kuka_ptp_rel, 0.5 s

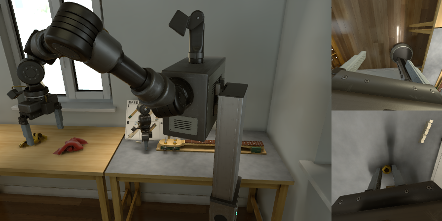R joints 66 34 -114 77 -49 -12 -71, 484 -315 824, 0 0 -100, 42 -91 0, 29. L joints -17 133 18 111 -69 36 132, 417 476 1332, 0 0 -100, 0 -100 0, 110. Torso joints 925. Base. Camera -228 969 1692, 37 -85 -38, -92 -39 -2

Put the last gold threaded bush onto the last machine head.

R: PTP_REL {A1 0.94, A2 0.72, A3 0.31, A4 1.82, A5 -1.07, A6 -0.37, A7 0.81}
R: GRIP(0.0)
L: PTP_REL {A1 0.07, A2 -0.03, A3 0.00, A4 0.08, A5 -0.02, A6 -0.02, A7 0.04}
